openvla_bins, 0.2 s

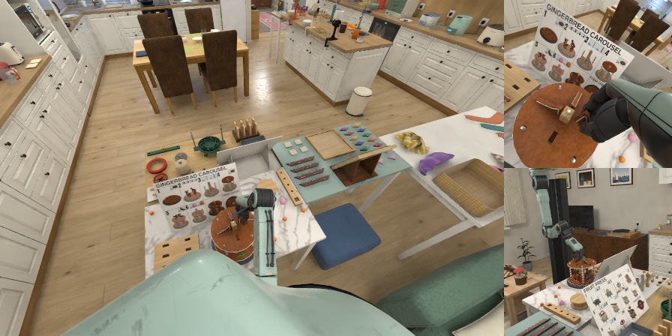R -41 230 883, -6 82 57, -38 -55 74, 4, tips 19 44 148, 31 67 150, 7 66 150, -13 51 68. Base. Head 54 50. Camera 1038, 0 -64 -77

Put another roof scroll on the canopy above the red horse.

128 129 129 128 128 128 0 128 128 128 128 128 128 128 128 128 128 128 128 128 128 128 128 128
